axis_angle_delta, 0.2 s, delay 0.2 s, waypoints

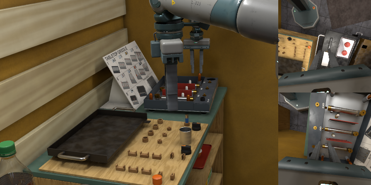R 308 -696 998, 0 -1 -100, 95 -31 0, 30. L 542 328 1199, 0 0 -100, 0 100 0, 28. Base. Camera 629 1234 1528, -1 -95 -31, -100 3 -6

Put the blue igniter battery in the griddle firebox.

right position: 4.0 14.7 0.0; rotation: 0.91 0.38 0.16 0.8
left position: 0.0 0.0 0.0; rotation: -0.97 0.22 0.07 0.3
base: 0.0 0.0 0.0
